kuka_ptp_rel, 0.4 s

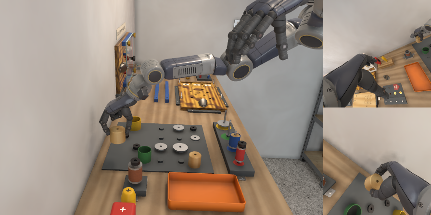R joints 8 64 -25 23 12 -49 17, 755 -247 120, 0 0 -100, 98 -19 0, 46, tips 15 17 124, 24 78 125, 7 78 125, -10 42 56, -22 41 51. L joints -59 92 52 97 -75 -97 -33, 507 106 459, 0 0 -100, -100 0 0, 96, tips 15 12 123, 21 -106 124, 4 -106 125, -13 -107 122, -28 -104 102. Torso joints 735. Base. Camera 821 569 574, -24 -88 -41, -97 24 4

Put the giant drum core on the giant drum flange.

R: PTP_REL {A1 2.76, A2 -4.06, A3 -0.69, A4 11.96, A5 -2.48, A6 -7.82, A7 3.82}
R: GRIP(31.4)
L: PTP_REL {A1 -0.09, A2 -0.01, A3 -0.07, A4 0.09, A5 -0.05, A6 -0.04, A7 0.00}
